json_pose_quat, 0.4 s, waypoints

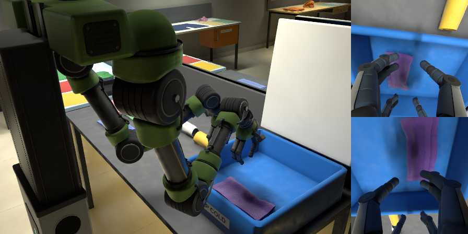R 566 -79 987, 0 0 -100, -100 0 0, 44, tips 0 -31 145, 12 30 147, -12 30 147. L 566 55 987, 0 0 -100, 100 0 0, 44, tips 0 31 145, 12 -30 147, -12 -30 146. Base. Camera -239 -763 1644, 53 74 -42, 80 -59 -4
{"right": {"position": [0.566, -0.079, 0.987], "rotation": [0.001, -0.707, 0.707, 0.000], "gripper": 0.044, "thumb": [0.000, -0.031, 0.145], "index": [0.012, 0.030, 0.147], "middle": [-0.012, 0.030, 0.147]}, "left": {"position": [0.566, 0.055, 0.987], "rotation": [0.000, 0.708, 0.706, 0.002], "gripper": 0.044, "thumb": [0.000, 0.031, 0.145], "index": [0.012, -0.030, 0.147], "middle": [-0.012, -0.030, 0.146]}, "base": [0.000, 0.000, 0.000]}

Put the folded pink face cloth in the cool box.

{"right": {"rotation": [0.001, -0.707, 0.707, -0.001]}, "left": {"rotation": [0.001, 0.708, 0.706, 0.001], "index": [0.012, -0.031, 0.146], "middle": [-0.012, -0.029, 0.146]}, "base": [0.000, 0.060, 0.000]}
